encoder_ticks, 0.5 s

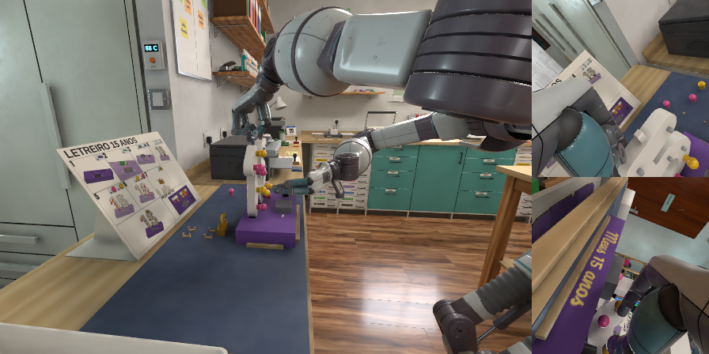R joints 91 55 -82 128 -18 -38 10, 733 -60 100, 98 -3 -20, 6 99 12, 16, tips 21 33 153, 23 84 155, 9 54 93. L joints 130 31 -85 95 74 -70 43, 822 -24 248, 1 0 -100, -91 42 -1, 0, tips 30 -55 100, 27 -53 151, 8 -55 93. Torso joints 387. Base. Camera 683 716 354, 12 -96 -27, -99 -13 0
3087,2670,1117,3507,1839,1616,2163,16,21,33,153,23,84,155,9,54,93,3525,2396,1077,3124,2887,1251,2533,0,30,-55,100,27,-53,151,8,-55,93,387,0,0,2048

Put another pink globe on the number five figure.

3230,2725,1098,3539,2250,1556,2182,14,22,33,153,23,83,155,8,54,93,3525,2397,1077,3128,2887,1251,2535,0,30,-55,100,29,-44,146,8,-55,93,388,0,0,2048
